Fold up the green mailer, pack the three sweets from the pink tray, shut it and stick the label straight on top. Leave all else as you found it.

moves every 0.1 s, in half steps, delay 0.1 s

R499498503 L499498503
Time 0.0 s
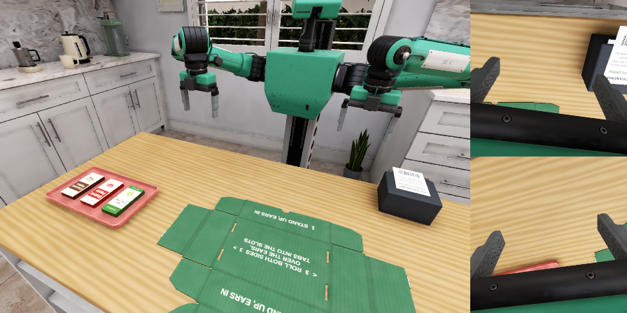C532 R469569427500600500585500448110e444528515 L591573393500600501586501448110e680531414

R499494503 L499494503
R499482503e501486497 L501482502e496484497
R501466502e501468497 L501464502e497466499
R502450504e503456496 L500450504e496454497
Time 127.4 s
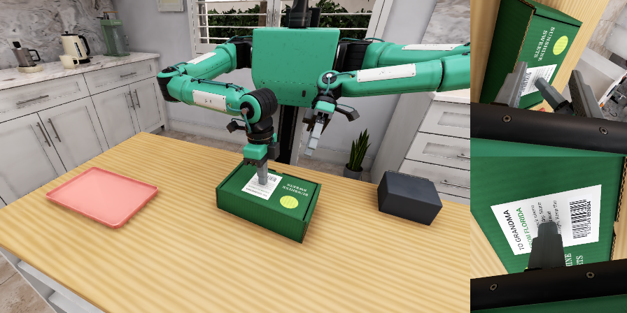C532 R517599369511599492550501587000e448548441 L556578379466568435491428431050e664521392

R502492508 L584468475527484504500
R508478516 L583466474527482504500
R517478534 L582464476525484505500
R525492550 L578466481523484506500
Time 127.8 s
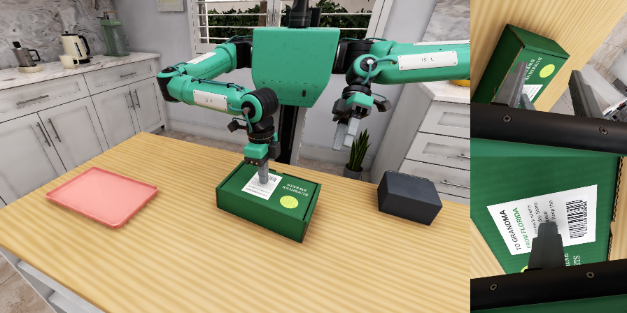C532 R519596371511599492550501587000e447547441 L574571373470578445503443418050e684521406

R520516539 L548478489515490504500
R509530518 L516490496
R500524504
hold
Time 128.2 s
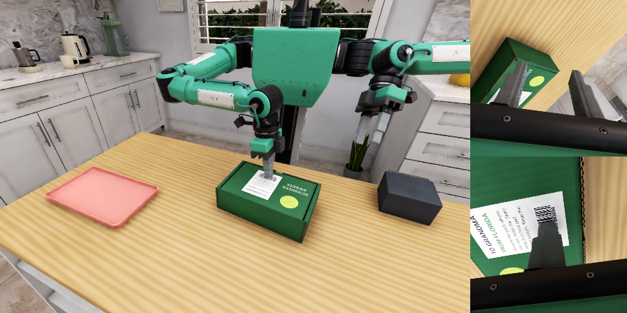C532 R522599377511599492550501587000e446549442 L583567371471582451509451413050e689521411

hold
R497482504
R495454507500502500540
R475436531497508504540
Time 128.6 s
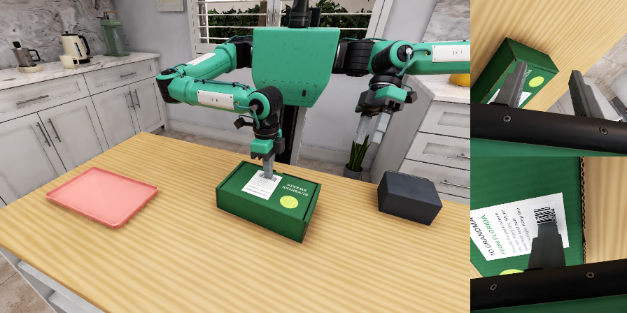C532 R522598378511599493550501587000e446549442 L583568371471582451509451413050e689521411

R453438557493514508540
R440444568491518509530e440460541
R439446569492520511500e442460545 L497498504e497490499
R439446569492520511500 Le496492497
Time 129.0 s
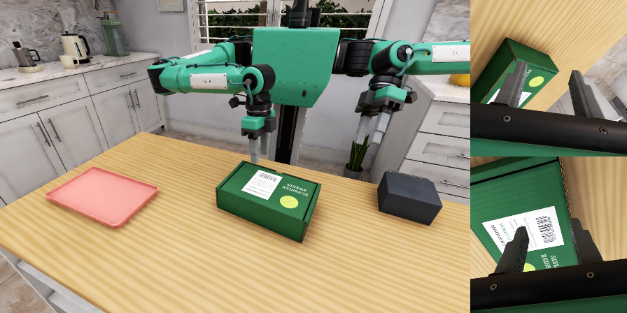C532 R514586387506599487557507582050e437542448 L582567371471582450509451413050e689522411

R440444571492520511500
R440448571492520511500
R440446571492520511500
R438444572492522511500
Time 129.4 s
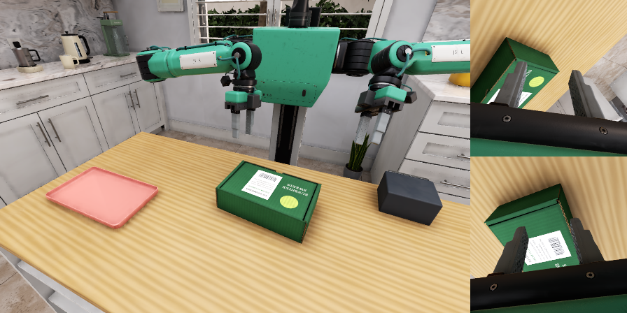C532 R502575401496598481568516572050e426534459 L582568371471582451509451413050e689521411

R442448567492520511500
R464468543
R486488516499504503500
hold
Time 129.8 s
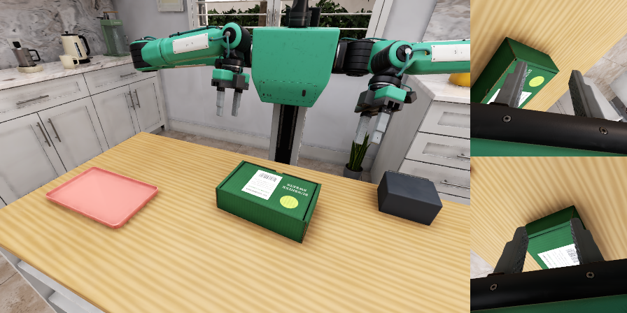C532 R491565414488596476575525562050e418529469 L582567371471582450509451413050e689521411

hold
hold
R500498504
hold
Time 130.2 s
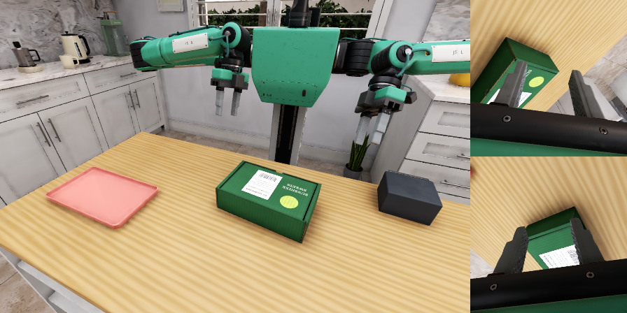C532 R491565413487596477575525561050e418529469 L582568371471582451509451413050e689521411

hold
hold
hold
hold
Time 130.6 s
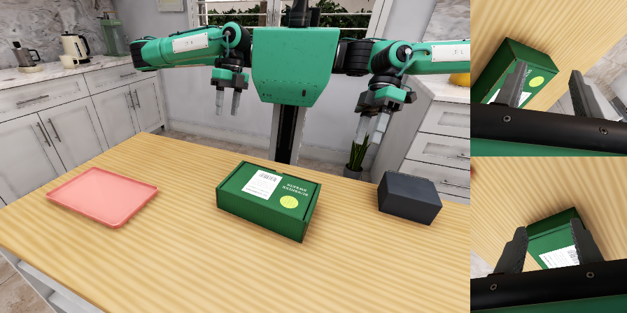C532 R491565414487596477575525561050e418529469 L582568371471582450509451413050e689521411

hold
hold
hold
hold
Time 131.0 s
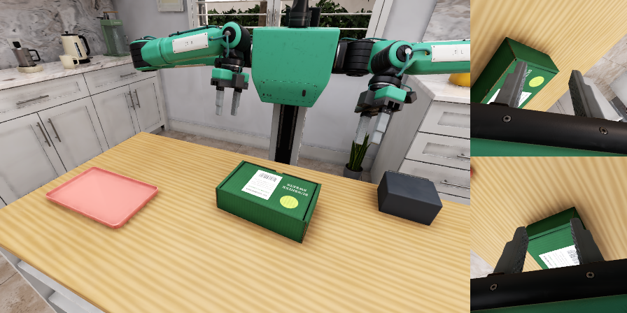C532 R491565414487596477575525561050e418529469 L582568371471582450509451413050e689521411

done
